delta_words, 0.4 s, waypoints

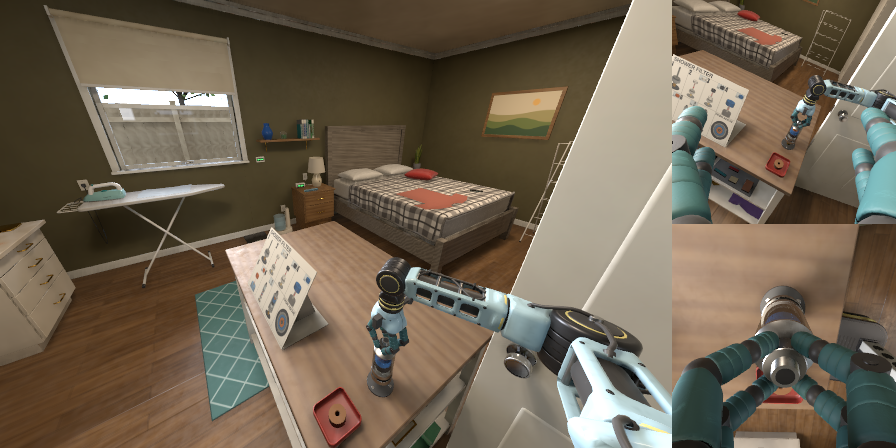R 133 541 413, 0 100 -1, 59 -1 -81, 8, tips 19 -11 130, 19 13 130, -19 13 130, -19 -12 130. L -304 136 124, 61 27 75, 79 -28 -55, 112, tips 19 66 131, 19 -66 131, -19 -66 131, -19 66 131. Base. Camera 1517, 0 42 91, 100 0 0

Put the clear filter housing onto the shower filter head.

R left 1 down 3 tipaway 0 close 8t499509496i500484493m500484493r500516493 L near 1 tipaway 0 B500500500
